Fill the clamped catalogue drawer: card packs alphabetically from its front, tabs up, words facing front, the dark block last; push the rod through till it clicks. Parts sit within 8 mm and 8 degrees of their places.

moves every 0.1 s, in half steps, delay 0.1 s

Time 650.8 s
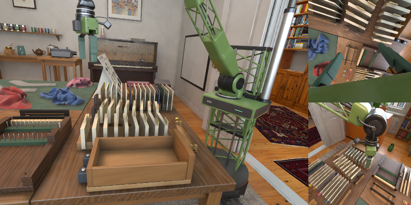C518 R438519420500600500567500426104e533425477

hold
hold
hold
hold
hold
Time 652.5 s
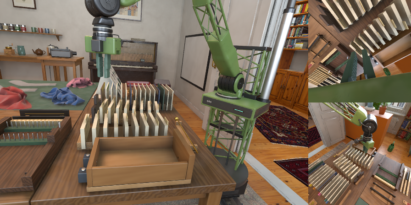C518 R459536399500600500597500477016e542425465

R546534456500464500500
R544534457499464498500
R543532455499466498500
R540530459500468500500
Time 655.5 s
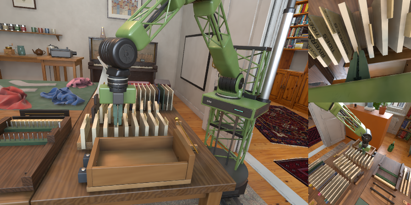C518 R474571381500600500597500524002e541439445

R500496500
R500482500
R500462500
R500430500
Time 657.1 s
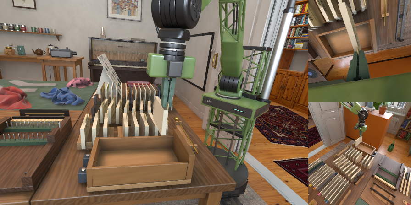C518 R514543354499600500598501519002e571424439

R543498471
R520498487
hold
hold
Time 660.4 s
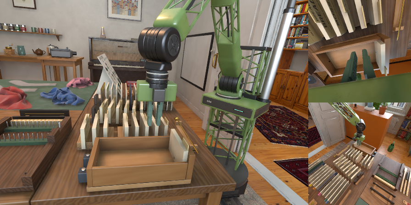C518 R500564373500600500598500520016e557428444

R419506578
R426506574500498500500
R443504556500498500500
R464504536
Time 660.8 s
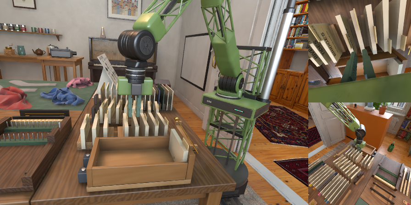C518 R484565390500600500597500523016e547429453

R483502515
R494500506
hold
hold
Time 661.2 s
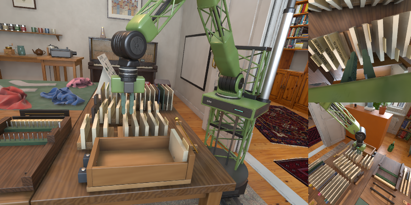C518 R481565393500600500597500523016e546429454

hold
R499516498
R497528499
R497530499
R500520500
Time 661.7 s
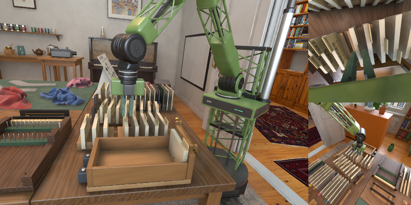C518 R480569393500600500597500523016e545431452

R499510498
R499506498
hold
R500500500500500500484
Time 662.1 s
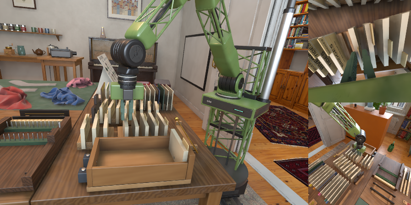C518 R480571392500600500597500523016e544432452

hold
hold
hold
hold
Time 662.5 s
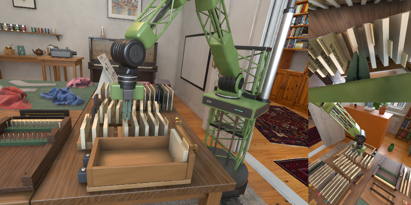C518 R480571392500600500597500523002e544432452

hold
R500498500
R500484500
R500466500
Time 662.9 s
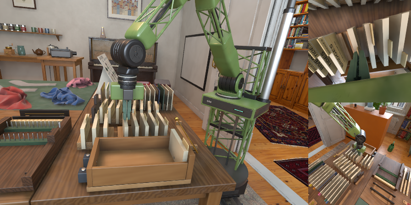C518 R480570392500600500597500523002e544431452

R500436500
R502414499
R513402490
R528410476500502500500
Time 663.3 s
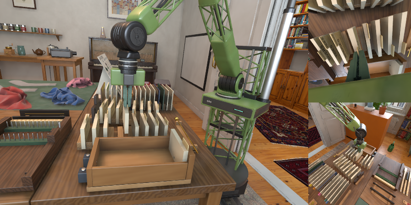C518 R481556392500600500597500523002e548426456

R552438454
R570468438500502500500
R578488429
R578492429500504500500
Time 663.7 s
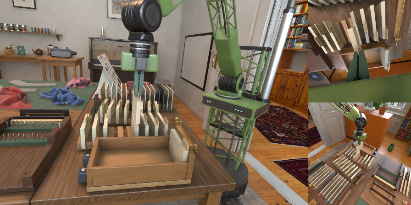C518 R495544380500600500598500521002e560420453

R580494428
R579496430499502498500
R578496431499502498500
R571494436500504500500
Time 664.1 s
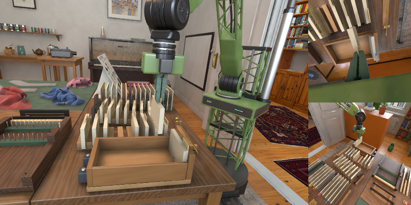C518 R510543366500600500598500519002e568420447

R555496452
R536498471
R515500486
R504500495
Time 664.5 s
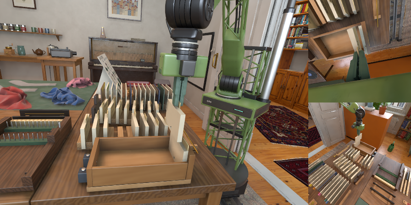C518 R520543357500600500598500518002e574421441

hold
hold
hold
R500514500
R499530498
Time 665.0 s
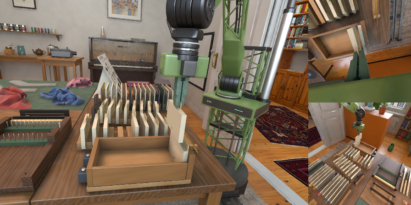C518 R520543357500600500598500518002e574421440

R499548498
R500560500
R500564500
R500564500
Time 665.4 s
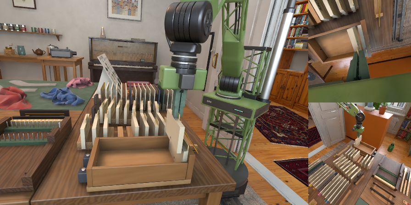C518 R520554357500600500598500518002e571426436

R503558501
R506548501
R508534502
R508522502
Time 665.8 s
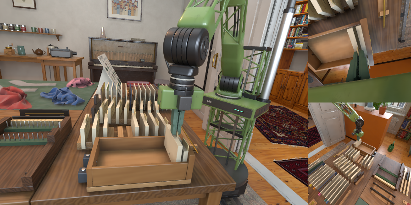C518 R521566357500600500598500518002e570430433

R506510501
R503504501500500500510
R500502500
hold
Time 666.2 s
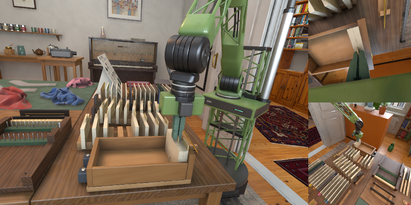C518 R522568357500600500598500518012e570431432

hold
hold
hold
R500486500
R493470504
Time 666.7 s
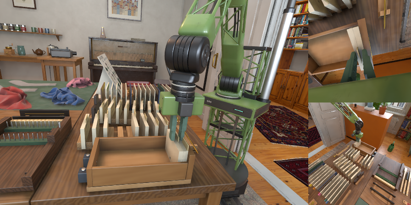C518 R522568357500600500598500518016e570431432

R467468523
R437480543
R418494557499498498500
R413500561500496500500
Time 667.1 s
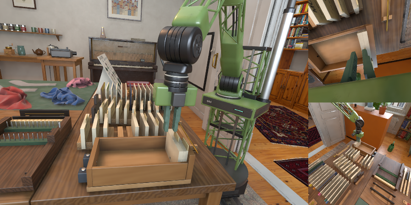C518 R512562363500600500598500518016e564428439

R408506561
R409506563500498500500
R408506564500498500500
R409506563500498500500
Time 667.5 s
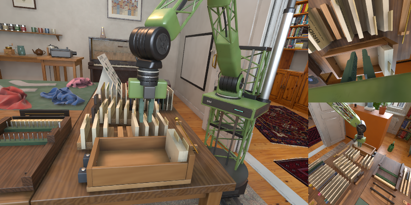C518 R493563377500600500598500520016e552430446

R411506562500498500500
R409504563501498502500
R410504560501498502500
R417506556500498500500
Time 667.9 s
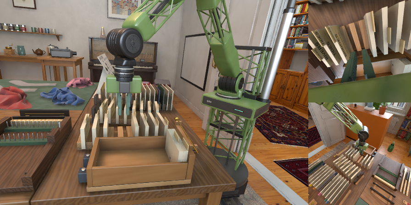C518 R473564390500600500598500522016e541433454

R437506543500498500500
R460504527
R481500512
hold
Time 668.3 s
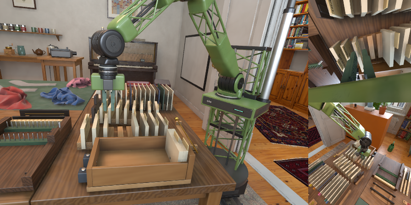C518 R461565398500600500597500523016e535435457

hold
hold
hold
R500514500
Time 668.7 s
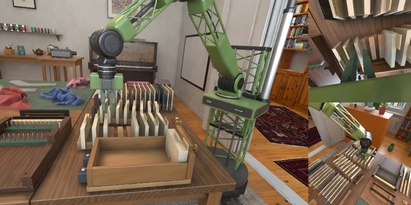C518 R461565399500600500597500523016e535435457

R500528500
R500530500
R500520500
R500512500
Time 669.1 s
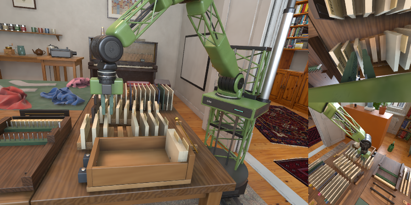C518 R461570399500600500597500523016e534438456

hold
hold
R500500500500500500484
hold
hold
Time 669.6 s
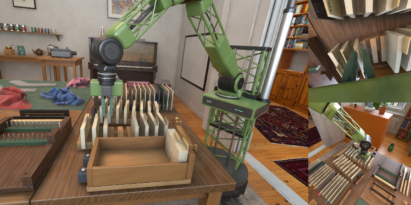C518 R461571399500600500597500523016e533438456

hold
hold
hold
R500496500
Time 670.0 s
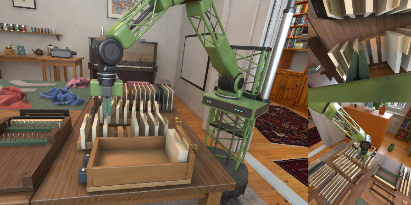C518 R461571399500600500597500523002e533438456

R500484500
R500468500
R500442500
R503420498
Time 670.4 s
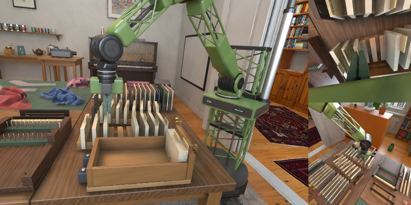C518 R461566399500600500597500523002e535435458

R518408491
R537416480
R558442464500502500500
R575468454500504500500
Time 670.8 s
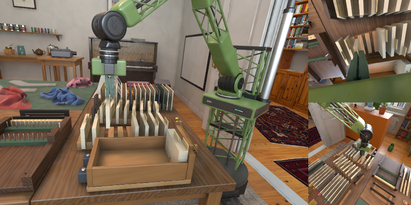C518 R466548395500600500597500523002e545426459

R585486448
R590490447500502500500
R588492448
R588492448499502498500
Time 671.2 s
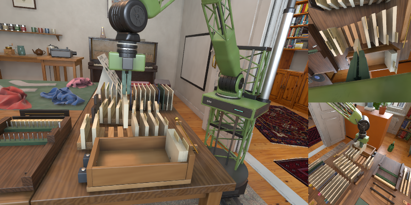C518 R485545384499600500598500521002e556422454

R587494447499502498500
R587494447500502500500
R586492449500502500500
R578492455
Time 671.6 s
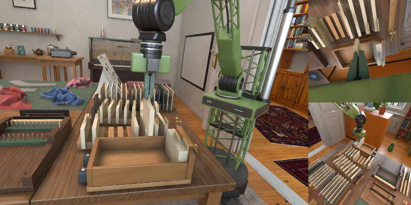C518 R504544373499600500598501519002e567419449

R559494466499502498500
R536496478
R515498491
R505500497
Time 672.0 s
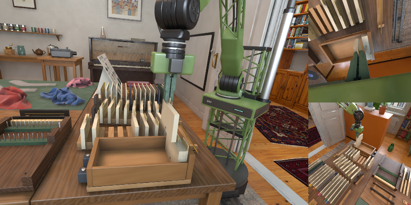C518 R515542367500600500598500518002e572418447

hold
hold
hold
R500514500
R500530500
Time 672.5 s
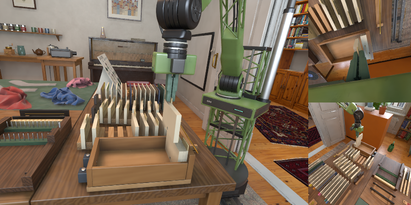C518 R515543366500600500598500518002e572418446

R499548498
R500558500
R503564501
R503564501
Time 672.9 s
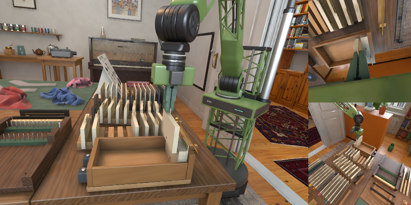C518 R515552366500600500598500518002e570422443

R502556499
R506548501
R508534502
R507522500
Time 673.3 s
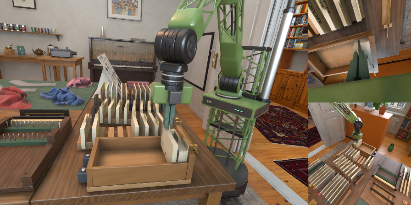C518 R516566367500600500598500518002e567427438

R504510500
R503506501500502500510
hold
hold
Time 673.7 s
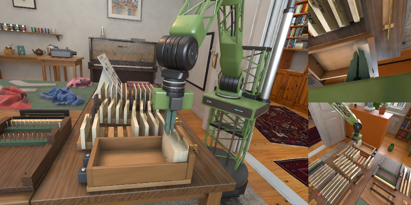C518 R517568367500600500599500517008e567428438

hold
hold
hold
R498486501
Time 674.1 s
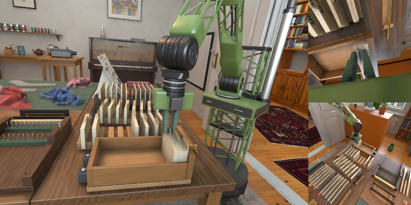C518 R517568367500600500599500517016e567428438

R497472507500498500500
R488470533
R476480564500496500500
R467498584500494500500
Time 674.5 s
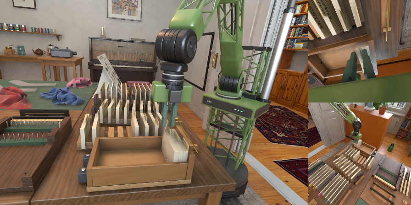C518 R515563371500600500598500518016e567425441

R468510585500494500500
R474516565500494500500
R484510543
R493504519
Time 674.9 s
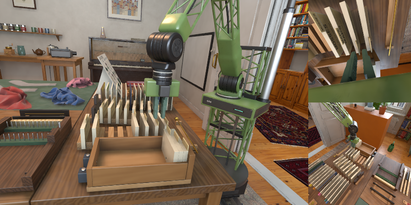C518 R509565387500600499597500523016e563420450

R497500507
hold
hold
hold
R501516497
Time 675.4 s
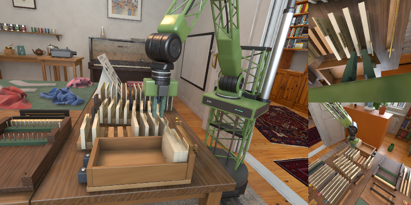C518 R508565389500600500597500523016e562420451

R500530496
R498532497
R499522498
R500510500
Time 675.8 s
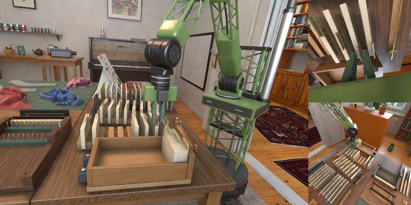C518 R508570388500600500597500523016e560423449

R500504500
hold
R500500500500500500484
hold
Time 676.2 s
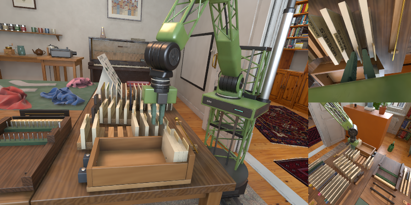C518 R508571388500600500597500523015e560423448

hold
hold
hold
hold
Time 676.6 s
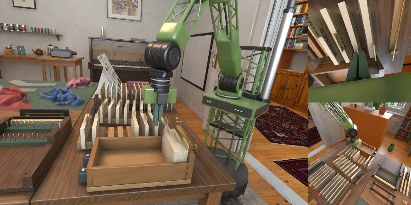C518 R508571388500600500597500523002e560423448

R500492500
R500478500
R500450500
R500422500
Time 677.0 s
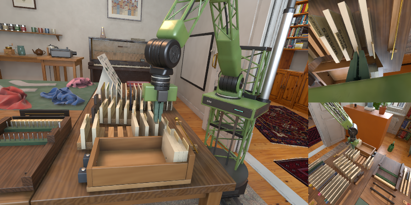C518 R508568388500600500597500523002e560422449

R503406489
R505406469
R509428443502502499500
R515456418502504499500
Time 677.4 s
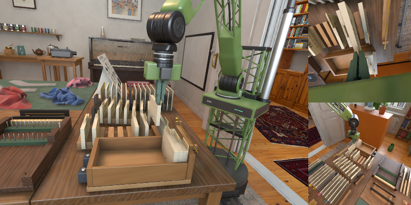C518 R509549384500600500597500523002e567415455

R518480400500504500500
R519490392
R518492395498504501500
R517494398
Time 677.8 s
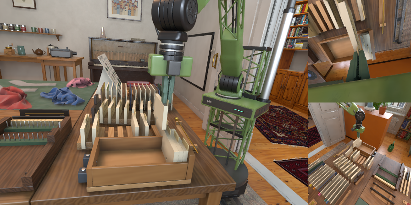C518 R513544362500600500598500520002e570420445

R514494416500504500500
R509496443
R506498468
R502496487
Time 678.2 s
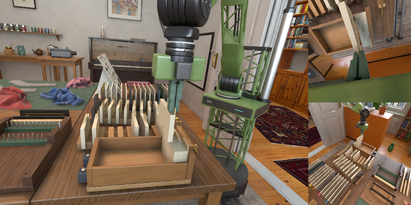C518 R516543347500600501598500518002e571428434

hold
hold
hold
hold
R500514500
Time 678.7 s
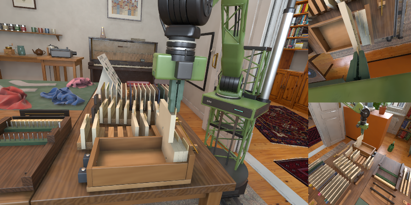C518 R516543346500600500598500518002e571429434

R500530500
R499550498
R500560500
R502564499
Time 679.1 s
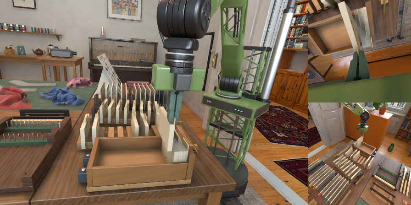C518 R516552346500600500598500518002e569432431

R503562501
R503556501
R504548500
R508534502
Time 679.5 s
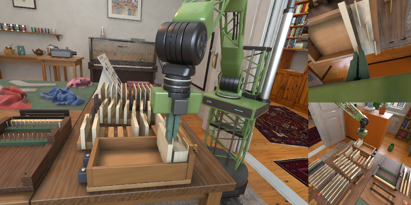C518 R516565346500600500598500518002e567437427

R508524502
R506512501
R502504499500500500510
R500502500
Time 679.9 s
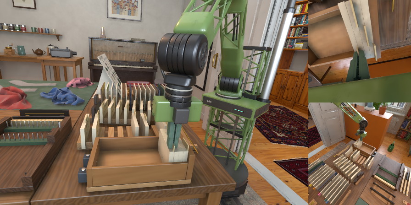C518 R517568346500600500598500518005e567438426

hold
hold
hold
hold
R500486500
